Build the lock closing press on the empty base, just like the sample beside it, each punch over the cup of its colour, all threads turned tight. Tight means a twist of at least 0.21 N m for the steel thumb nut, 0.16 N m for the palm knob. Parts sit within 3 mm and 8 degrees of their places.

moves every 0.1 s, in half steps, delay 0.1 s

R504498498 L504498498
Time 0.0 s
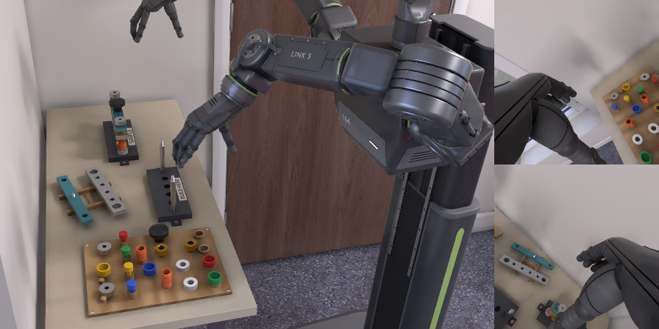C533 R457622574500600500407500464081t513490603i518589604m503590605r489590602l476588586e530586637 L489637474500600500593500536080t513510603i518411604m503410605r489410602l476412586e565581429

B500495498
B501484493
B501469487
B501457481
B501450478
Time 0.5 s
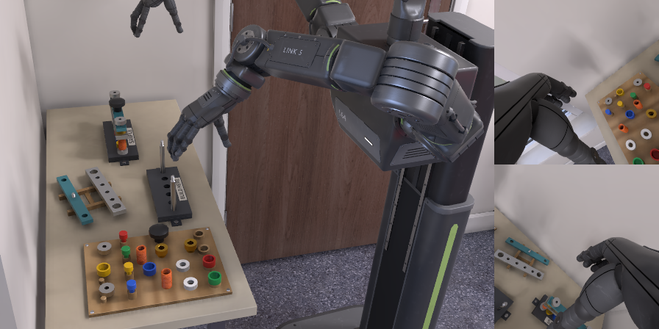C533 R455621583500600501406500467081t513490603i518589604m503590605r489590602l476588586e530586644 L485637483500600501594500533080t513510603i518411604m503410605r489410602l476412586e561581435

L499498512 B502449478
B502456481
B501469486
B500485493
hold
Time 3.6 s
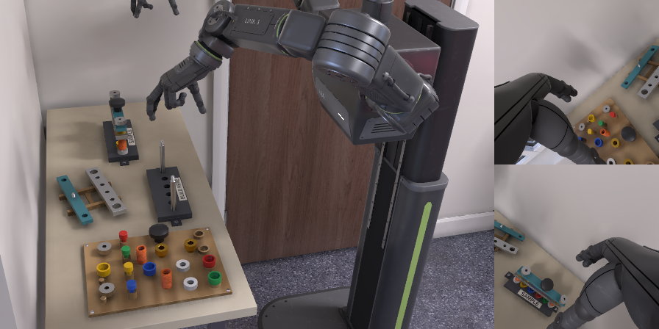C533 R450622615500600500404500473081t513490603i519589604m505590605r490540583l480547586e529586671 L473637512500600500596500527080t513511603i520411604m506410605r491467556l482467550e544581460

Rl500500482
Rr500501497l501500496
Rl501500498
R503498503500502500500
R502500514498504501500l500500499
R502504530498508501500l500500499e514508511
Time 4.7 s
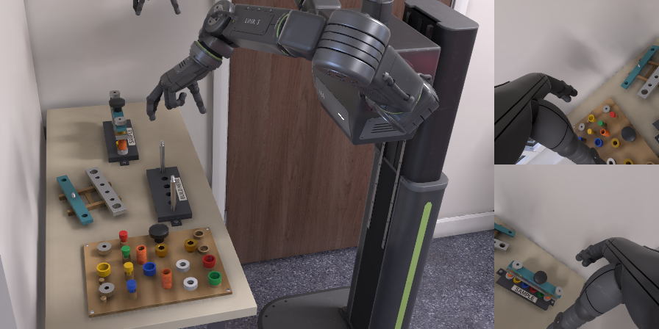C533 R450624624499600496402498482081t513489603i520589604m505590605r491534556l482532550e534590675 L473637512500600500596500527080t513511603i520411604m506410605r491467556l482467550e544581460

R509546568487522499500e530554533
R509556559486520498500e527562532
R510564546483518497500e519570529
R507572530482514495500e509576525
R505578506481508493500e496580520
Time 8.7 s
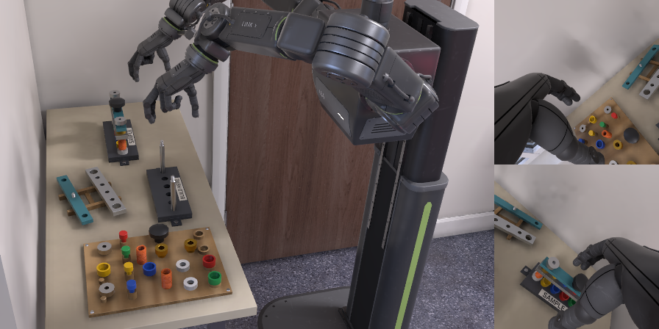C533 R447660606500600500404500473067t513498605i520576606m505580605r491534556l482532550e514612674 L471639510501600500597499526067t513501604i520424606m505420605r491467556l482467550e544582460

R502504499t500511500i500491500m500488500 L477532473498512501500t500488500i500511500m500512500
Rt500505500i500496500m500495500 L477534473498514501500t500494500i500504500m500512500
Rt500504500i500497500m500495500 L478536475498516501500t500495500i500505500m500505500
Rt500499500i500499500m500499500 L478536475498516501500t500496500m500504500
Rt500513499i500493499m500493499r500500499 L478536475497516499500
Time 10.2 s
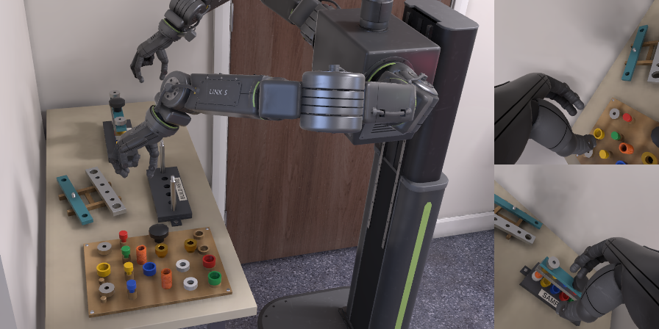C533 R447661606500600500404500473040t513513604i520566605m505566605r491534555l482532550e514614674 L455663494500600495600500492035t513484605i520437605m505437605r492466556l482467550e539599453

L451594450495538502500
L447604445495542502500
L449610446493542503500
L453612449494540505500
L461604458495532504500
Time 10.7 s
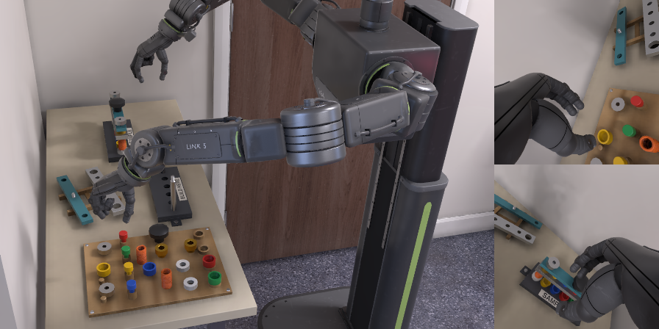C533 R447661606500600500404500473040t513513604i520566605m505566605r491534555l482532550e514613674 L444683484497600491593499464035t513484605i520437605m505437605r492466556l482467550e533614453

L473590468497524503500
L485568481e484554518
L493546490
L499524498
hold
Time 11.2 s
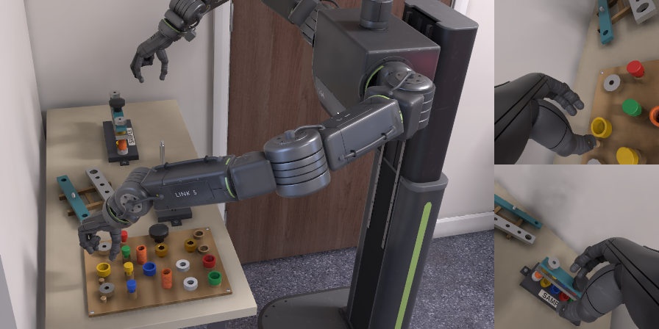C533 R447661606500600500404500473040t513513604i520566605m505566605r491534555l482532550e514613674 L438700478494599490587500452035t513484605i520437605m505437605r492466556l482467550e529629456

hold
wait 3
L504498500
L504496500
hold
hold
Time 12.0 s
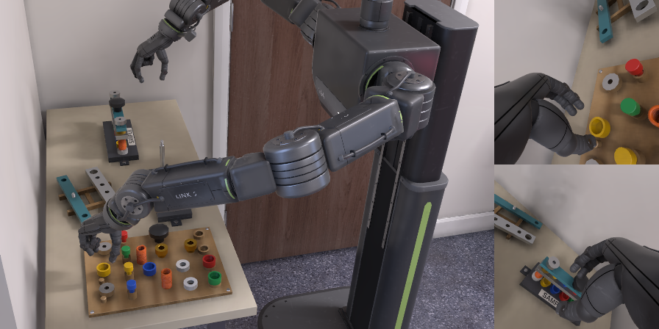C533 R447661606500600500404500473040t513513604i520566605m505566605r491534555l482532550e514613674 L438700479494599490588500452035t513484605i520437605m505437605r492466556l482467550e528629456

hold
L504508498
L502520499
L502536499
L503544501t500497500i500503500m500503500
L503540501t500495500i500505500m500505500
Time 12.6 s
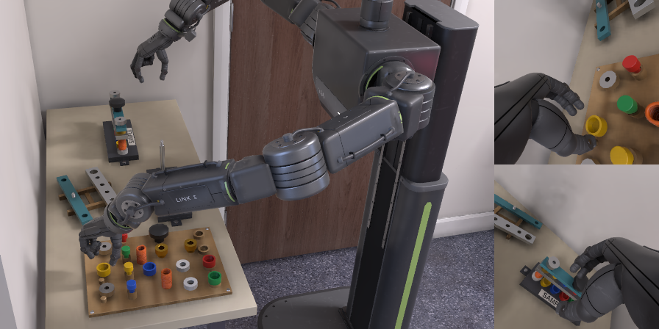C533 R447661606500600500404500473040t513513604i520566605m505566605r491534555l482532550e514613674 L438703478494599490588500452035t513484605i520437605m505437605r492466556l482467550e528631457

L503528501t500495500i500505500m500505500
L502514499t500495500i500505500m500505500
Lt500496500i500505500m500505500
Lt500496500i500505500m500505500
Lt500499500i500501500m500501500
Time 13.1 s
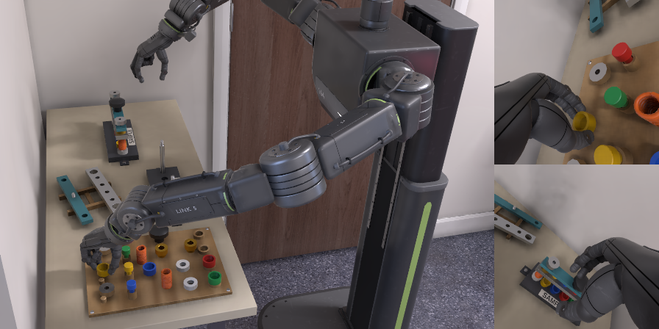C533 R447661606500600500404500473040t513513604i520566605m505566605r491534555l482532550e514613674 L438709479494599490588500452022t513479605i520444606m505444605r492466556l482467550e527635458

Lt500493498i500502499m500502499r500500499l500500499
L504498500t501487496i499505498m500505497r500500497l500500498
L503486501t501484495i499507498m499507497
L504468505498502501500t501486496l501500498
L512444523t501486496i499508498m500508497r500500498l501500498
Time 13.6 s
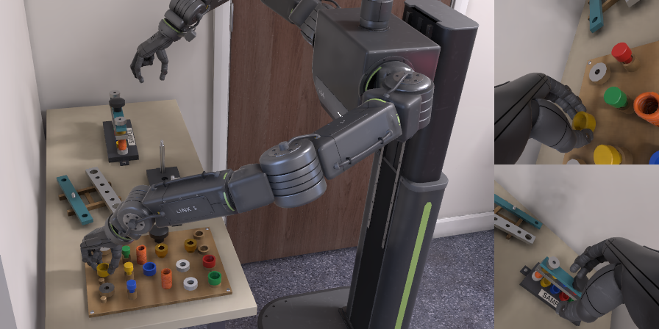C533 R447661606500600500404500473040t513513604i520566605m505566605r491534555l482532550e514613674 L438709479494599490588500452019t513477604i520445605m505444605r492466553l482467548e527635458

L523426547500504500500r500500498e505434487
L535416574500508500500r500500498l500500498e507422490
L544418592500510500500
L548426603500512500500i499507498r500500498l500500498
L552434611502512499500
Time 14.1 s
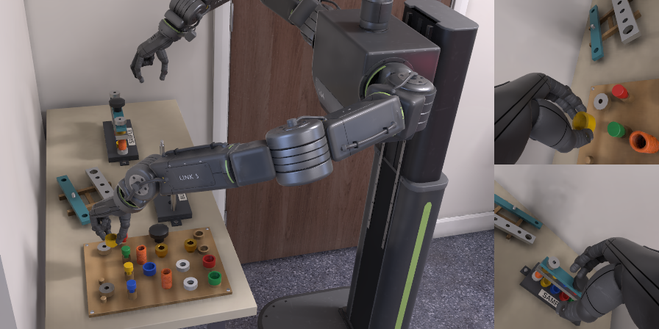C533 R447661606500600500404500473040t513513604i520566605m505566605r491534555l482532550e514614674 L443695489493599489586500448019t513477604i520446605m506445605r492466551l482467546e529622455

L552442615502512499500
L552450617501512497500r500499498l500499499
L553458619499512498500e483458530
L556466620500512500500e478466534
L557478621502512499500e472474541
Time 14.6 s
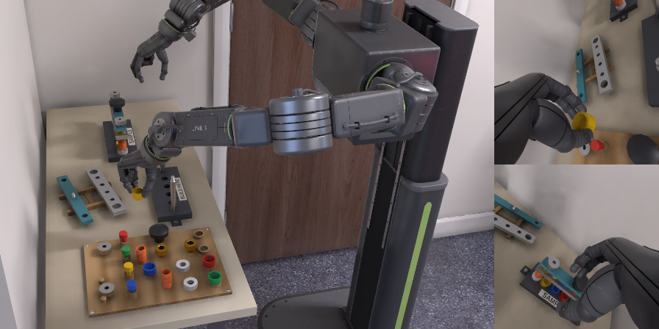C533 R447661606500600500404500473040t513513604i520566605m505566605r491534555l482532550e514614674 L453683513492599490581500441019t513477604i520446605m506445605r492466548l482466544e528611458

L556492620502512499500
L550518607502510499500
L542544589500508500500
L528576558502506499500
L516596530
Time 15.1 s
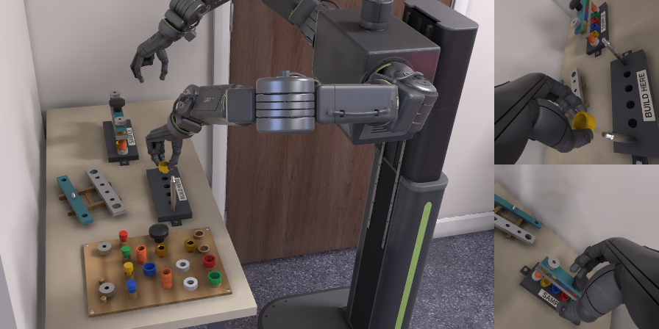C533 R447661606500600500404500473040t513513604i520566605m505566605r491534555l482532550e514614674 L464683537492599490576500435019t513477604i520446605m506445605r492465548l482466544e522609467

L509602509e482572513
L504594500
L504570498
L504548500
L504524498
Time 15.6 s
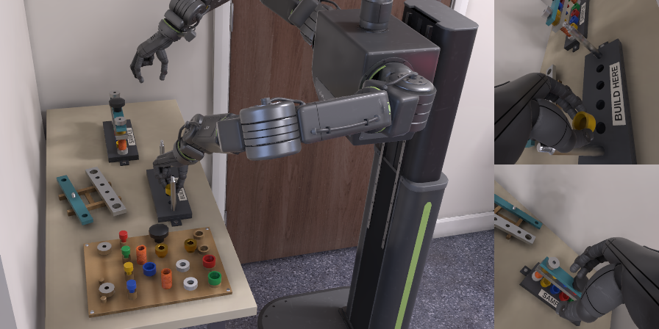C533 R447661606500600500404500473040t513513604i520566605m505566605r491534555l482532550e514614674 L466703541492599491575500434019t513477604i520446605m506445605r492465548l482466544e518623470

hold
L501500497
hold
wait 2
L502500499
L502504499
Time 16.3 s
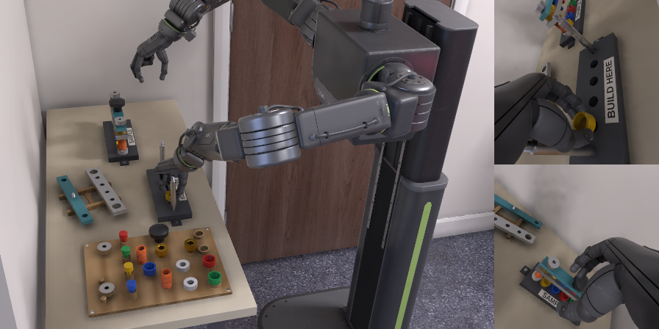C533 R447661606500600500404500473040t513513604i520566605m505566605r491534555l482532550e514614674 L466706541492599491575500434019t513477604i520446605m506445605r492465548l482466544e517626470

L503508501
L503510501
L503512501
L503512501
L504512500
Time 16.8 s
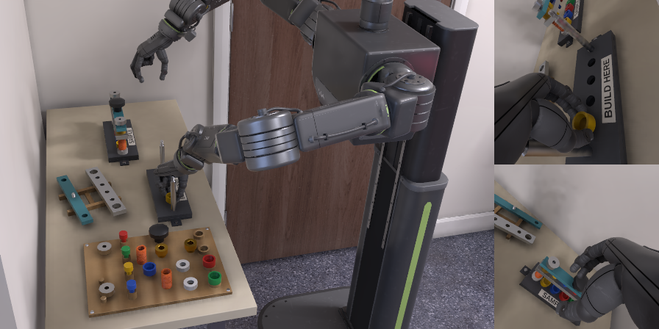C533 R447661606500600500404500473040t513513604i520566605m505566605r491534555l482532550e514614674 L466708541492599491575500434019t513477604i520446605m506445605r492465548l482466544e517628471

hold
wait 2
L503500501t501493498i500503499m499504499
Lt501500500i500500501m500501500
Lt500501500i500499500m500499500
L504496498t500501500i500498500m501498500
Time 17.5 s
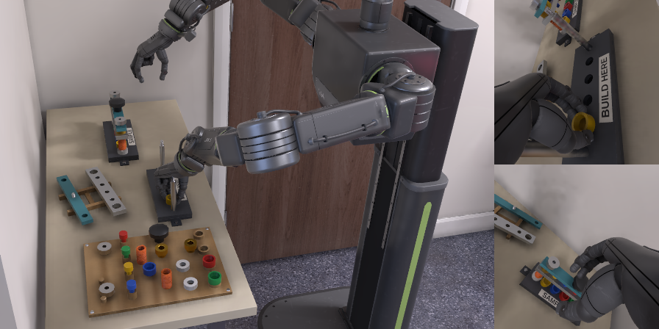C533 R447661606500600500404500473040t513513604i520566605m505566605r491534555l482532550e514614674 L466709541492599491575500434021t513478604i520445606m505444605r492465548l482466544e517629471

L504484498t500501500i500497500m500497500
L504466498t500499500i500499500m500501500
L502434499t500504500i500494500m500496500r500500501l500500501
L502404499t500505500i500494500m500495500r500501502e506424495
L502386495500494500500r500501505l500501504e512412492
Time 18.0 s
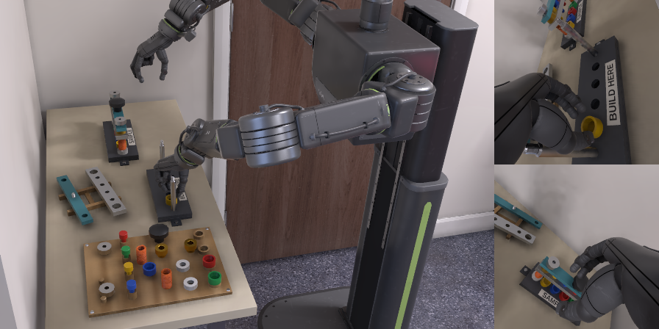C533 R447661606500600500404500473040t513513604i520566605m505566605r491534555l482532550e514614674 L466702541492599491575500434027t512481604i520441605m506441605r492466549l482466544e518626470

L501384487500486500500e517414490
L501406473500474500500
L498432461502464499500r500500502l500500501
L498460452502456499500r500500502l500500501
L497476449504454498500l500500501
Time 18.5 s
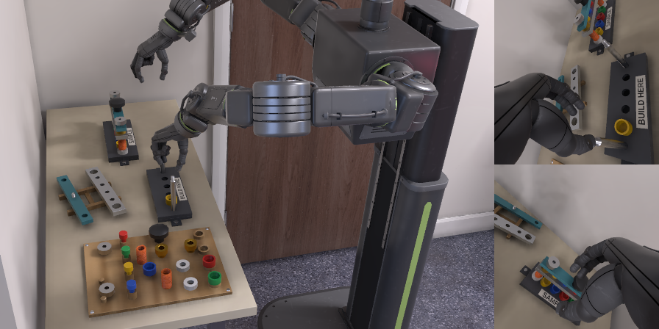C533 R447661606500600500404500473040t513513604i520566605m505566605r491534555l482532550e514614674 L466682537493599490585500447034t512484604i520437606m506437605r492467554l482467548e521610467

L499488448502452499500r500500501l500500501
L499494448502452499500l501500502e511496486
L499498448502452499500
L499500448502454499500
L498504446502454499500
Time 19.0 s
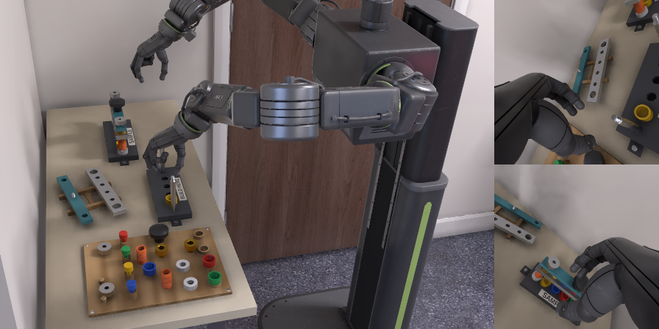C533 R447661606500600500404500473040t513513604i520566605m505566605r491534555l482532550e514614674 L465680526498600491598500479034t512484604i520437606m506437605r492467555l482467550e524610463

L498506446502454499500
L499508448503454501500
L499510448503452501500e502508495
L499512448503452501500e501506497
L499512448503452501500
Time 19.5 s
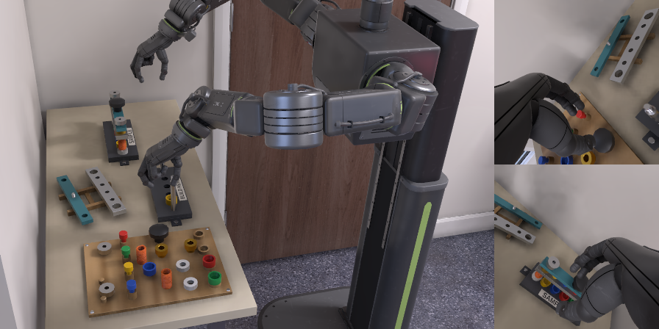C533 R447661606500600500404500473040t513513604i520566605m505566605r491534555l482532550e514614674 L464682515501600493599500514034t512484604i520437606m506437605r492467555l482467550e526611461

L499512448503454501500
L499514450503454501500e497500503
L499516450503454501500e493492510
L499516450501454502500e492488512
L499516450501454502500e491486515
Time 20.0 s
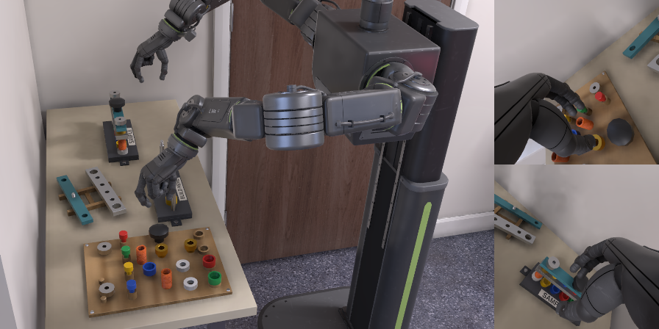C533 R447661606500600500404500473040t513513604i520566605m505566605r491534555l482532550e514614674 L463685504502600496588500547034t512484604i520437606m506437605r492467555l482467550e526612461

L499518450501452502500e491486515
L500518452501452502500e488488518
L498518452501452502500e487492519
L498520452501454502500e489502514
L498522452502454504500e490508511
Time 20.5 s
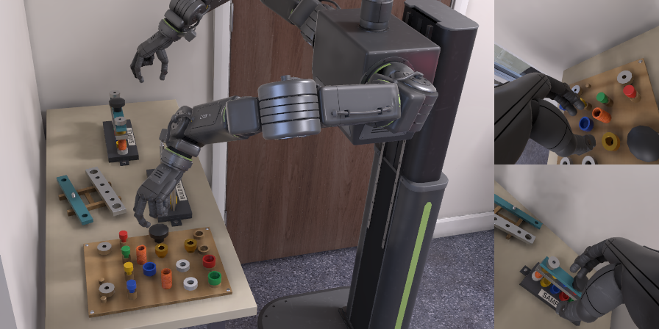C533 R447661606500600500404500473040t513513604i520566605m505566605r491534555l482532550e514614674 L462689494502600498567500575034t512484604i520437606m506437605r492467555l482467550e524609464

L500524452501454502500e490510511
L500526452502454504500e489506514
L501530449501460502500e488512512
L500534452501468502500
L500534461501480502500
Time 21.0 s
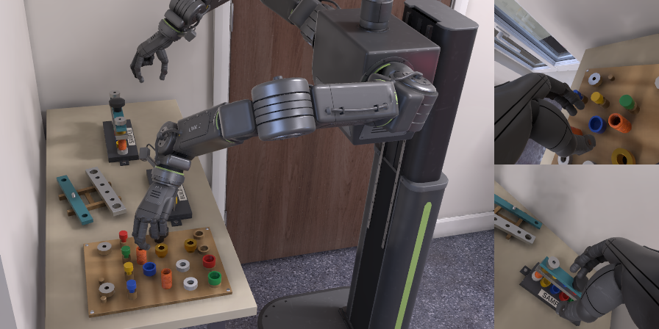C533 R447661606500600500404500473040t513513604i520566605m505566605r491534555l482532550e514614674 L462695484501600500539500592034t512484604i520437606m506437605r492467555l482467550e522611466

L502530475
L501518488498496501500
L503508497
hold
hold
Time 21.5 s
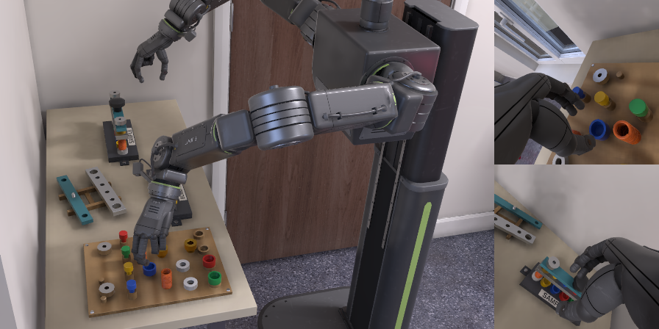C533 R447661606500600500404500473040t513513604i520566605m505566605r491534555l482532550e514614674 L461700480501600499533500594034t512484604i520437606m506437605r492467555l482467550e521614466

hold
L502510499
L502522499
L500538500
L501544502503500501500t500497500i500504500m500503500
L501540502t500495500i500506500m500505500
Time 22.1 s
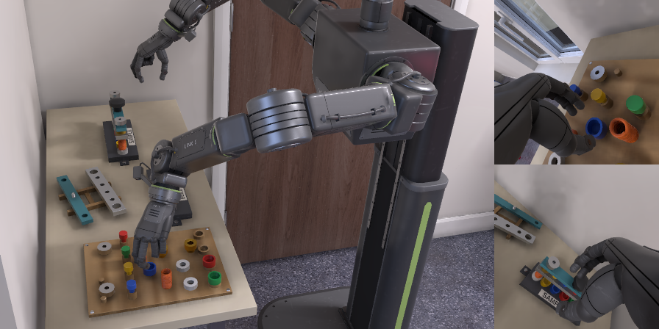C533 R447661606500600500404500473040t513513604i520566605m505566605r491534555l482532550e514614674 L461703480501600499533501594034t512484604i520437606m506437605r492467555l482467550e520617467

L503528501i500506500m500505500
L502514499t500496500i500506500m500505500
Lt500496500i500506500m500505500
Lt500496500i500506500m500505500
Lt500498499i500502499m500501499
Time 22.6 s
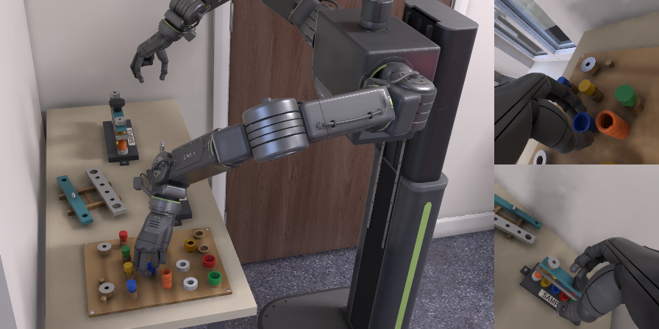C533 R447661606500600500404500473040t513513604i520566605m505566605r491534555l482532550e514614674 L461709480500600500533500594022t512479604i520445606m506444605r492467555l482467550e520621467

Lt501492498i499504498m499503498r500500499l500500499
Lt502486496i499506498m499505498r500500497l500500498
Lt502484496i499507498m499506498
L504500498i499508498m500507498l501500498
L503500497t501486496r500500498l501500498
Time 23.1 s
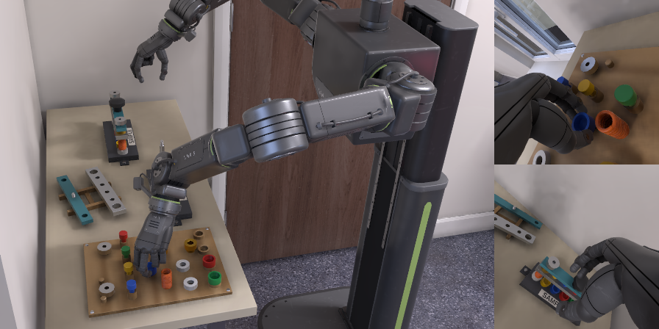C533 R447661606500600500404500473040t513513604i520566605m505566605r491534555l482532550e514614674 L461709480500600500533500594019t513477604i520447605m505445605r492467553l482467549e520621467

Lr500500498
Lr500500498l500500498
hold
Lr500500498l500500498
hold
L502492499
L502480499e499486503
